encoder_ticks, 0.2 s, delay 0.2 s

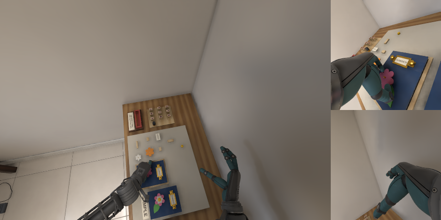R joints -46 14 -10 138 -7 -2 63, 372 -126 343, 62 68 -38, 77 -44 46, 96, tips 15 -12 123, 21 106 124, 4 106 125, -13 107 122. L joints -35 20 -27 114 -28 -44 46, 272 146 43, 2 -1 -100, -100 3 -2, 26, tips 17 -19 107, 16 -75 108, 6 -45 65, -10 -42 58. Torso joints 573. Base. Camera 223 21 900, 48 15 -87, 31 -95 0
1529,2203,1938,3617,1966,2020,2761,96,15,-12,123,21,106,124,4,106,125,-13,107,122,1650,2271,1746,3350,1735,1546,2567,26,17,-19,107,16,-75,108,6,-45,65,-10,-42,58,573,0,0,2048

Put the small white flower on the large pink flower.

1530,2202,1937,3617,1966,2019,2761,96,15,-12,123,21,106,124,4,106,125,-13,107,122,1657,2322,1779,3416,1817,1501,2535,31,15,-16,108,15,-78,108,6,-45,71,-10,-41,63,573,0,0,2048
